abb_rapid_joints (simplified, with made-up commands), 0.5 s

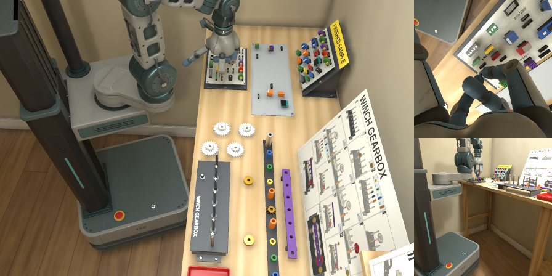R joints 41 -58 -9 132 0 57 38, 430 -34 868, 1 0 -100, 93 -35 1, 84, tips 0 -126 136, 11 0 153, 0 -23 110, -11 0 153. Torso joints 477. Base. Camera 114 -912 1725, 17 57 -81, 96 -29 -1
MoveAbsJ [41.2,-58.3,-9.2,131.7,0.0,57.0,37.8], v10, fine, tool0;
g_MoveTo 84.2;
Set_thumb [0.0,-126.4,135.6];
Set_index [10.7,0.0,152.8];
Set_middle [0.0,-23.2,109.6];
Set_ring [-10.7,0.0,152.9];
Set_torso [477.0];
Set_base [0.0,0.0,0.0];

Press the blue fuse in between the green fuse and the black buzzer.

MoveAbsJ [41.1,-58.0,-7.9,132.7,-0.1,55.0,37.7], v30, fine, tool0;
Set_thumb [0.0,-126.3,135.7];
Set_index [-3.3,0.0,143.7];
Set_middle [0.0,-23.1,109.8];
Set_ring [3.3,0.0,143.8];
